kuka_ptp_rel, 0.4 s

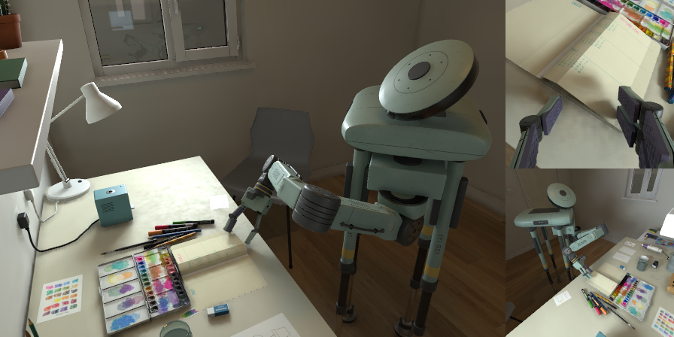R joints 32 117 88 122 -78 -105 37, 341 -471 771, 65 -31 -70, -23 -95 21, 69. Torso joints 425. Camera 1213 -60 1495, -83 -34 -45, -36 93 -3

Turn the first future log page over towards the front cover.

PTP_REL {A1 -1.33, A2 -0.05, A3 -0.56, A4 1.20, A5 0.03, A6 0.03, A7 -0.02}
GRIP(68.5)
